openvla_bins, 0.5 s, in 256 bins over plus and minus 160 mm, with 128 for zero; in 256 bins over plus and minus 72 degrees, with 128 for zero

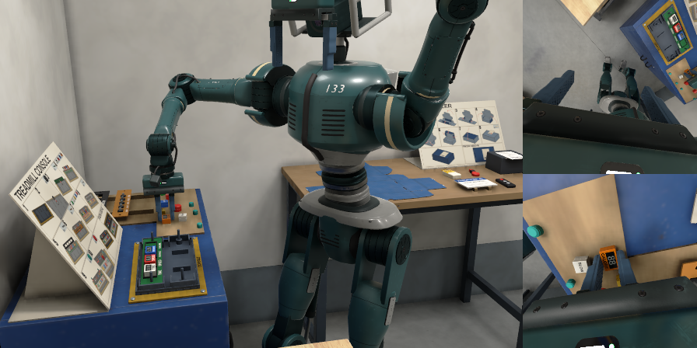R -272 119 1482, 2 95 30, -98 8 -17, 24. L 74 -207 955, 2 96 30, -72 -19 67, 110. Base. Camera 1472, -2 -96 -30

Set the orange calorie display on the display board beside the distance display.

127 105 117 128 128 128 44 128 128 128 128 128 128 255 128 128 128
